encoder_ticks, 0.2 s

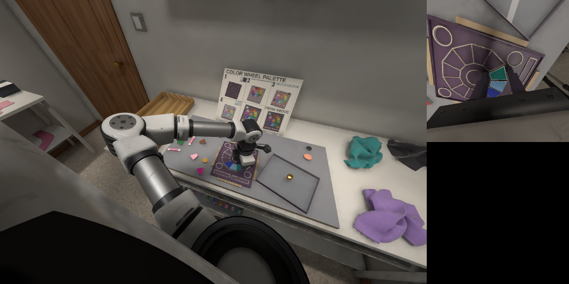R joints -76 100 100 129 88 76 1, 602 84 800, 0 0 -100, -80 -61 0, 40. Torso joints 572. Base. Camera 239 36 1360, 59 30 -75, 46 -89 0
1180,3182,3182,3515,3052,2918,2060,40,572,0,0,2048

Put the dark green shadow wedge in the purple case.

1178,3187,3172,3517,3043,2922,2061,47,572,0,0,2048
